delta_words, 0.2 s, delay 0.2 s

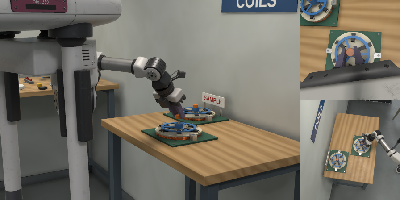R 108 359 1502, 41 82 41, 72 -1 -70, 23. Base. Camera 441, 0 20 98, 100 0 0

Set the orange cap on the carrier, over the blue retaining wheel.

R down 14 close 9 B500500500
